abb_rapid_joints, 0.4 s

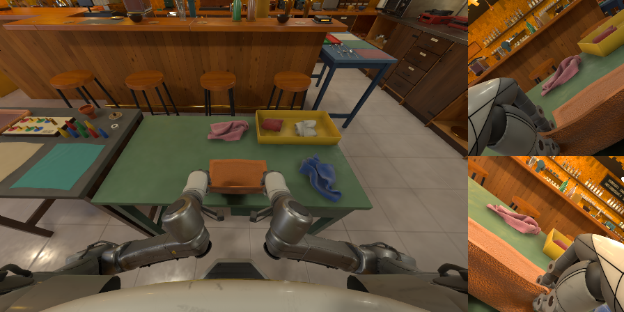R joints 12 34 -67 142 -32 -96 68, 425 -121 879, 35 0 -94, 94 0 35, 0, tips 17 41 135, 27 55 136, 7 57 137, -11 51 131. L joints 13 30 -67 141 -32 -97 66, 427 103 883, 35 -1 -94, -94 0 -35, 0, tips 17 -39 136, 25 -55 136, 6 -56 136, -11 -51 132. Torso joints 721. Base. Head 0 50. Camera 130 0 1415, 64 0 -77, 0 -100 0
T_ROB_R: MoveAbsJ [12.2,34.1,-67.0,141.7,-31.9,-95.7,68.3], vmax, fine, tool0;
T_ROB_R: g_MoveTo 0.0;
T_ROB_R: Set_thumb [16.9,41.1,135.2];
T_ROB_R: Set_index [27.3,54.8,135.9];
T_ROB_R: Set_middle [7.0,56.8,136.5];
T_ROB_R: Set_ring [-11.3,51.4,131.0];
T_ROB_L: MoveAbsJ [12.9,30.2,-66.9,140.7,-32.3,-97.4,66.2], vmax, fine, tool0;
T_ROB_L: g_MoveTo 0.0;
T_ROB_L: Set_thumb [16.6,-39.4,135.7];
T_ROB_L: Set_index [25.5,-55.1,136.0];
T_ROB_L: Set_middle [6.5,-55.9,136.0];
T_ROB_L: Set_ring [-11.0,-51.3,131.6];
Set_torso [720.7];
Set_base [0.0,0.0,0.0];
Set_head [-0.1,49.9];

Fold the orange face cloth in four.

T_ROB_R: MoveAbsJ [19.9,29.6,-54.6,142.8,-5.6,-108.4,63.1], vmax, fine, tool0;
T_ROB_R: Set_thumb [19.5,62.7,127.4];
T_ROB_R: Set_index [22.3,41.8,130.5];
T_ROB_R: Set_middle [6.2,48.3,132.4];
T_ROB_R: Set_ring [-11.3,51.6,131.3];
T_ROB_L: MoveAbsJ [20.7,25.4,-54.8,141.2,-7.5,-110.3,61.2], vmax, fine, tool0;
T_ROB_L: Set_thumb [19.6,-63.0,127.7];
T_ROB_L: Set_index [22.1,-42.5,131.4];
T_ROB_L: Set_middle [6.1,-49.5,132.8];
T_ROB_L: Set_ring [-11.0,-52.0,131.5];
Set_base [-0.1,0.0,0.0];
